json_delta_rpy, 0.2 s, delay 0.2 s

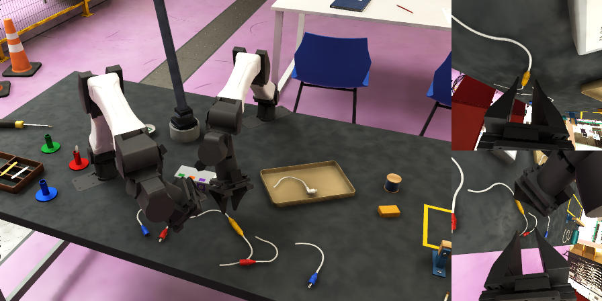R 449 -202 993, 14 69 -71, 26 67 70, 30. L 417 -98 888, 48 -7 -87, 8 100 -3, 30. Camera 1115 -555 1680, -68 44 -59, 54 84 0

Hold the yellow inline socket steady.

{"left": {"position": {"x": 7.1, "y": -0.3, "z": -9.5}, "rotation": {"roll": 0.1, "pitch": -0.2, "yaw": 0.1}}}
